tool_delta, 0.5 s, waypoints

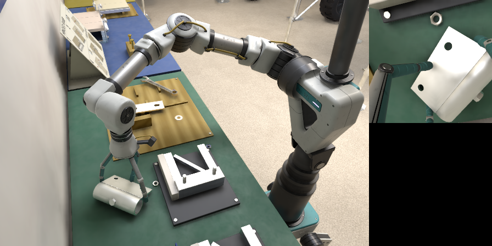R -173 711 516, -1 100 -2, -39 -2 -92, 109, tips 0 -2 198, 79 44 201, -79 44 201. Base. Camera 730, 0 66 75, 100 0 0

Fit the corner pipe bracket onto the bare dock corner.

R500500498500500500480t500500500i474491506m527490506 B500500500
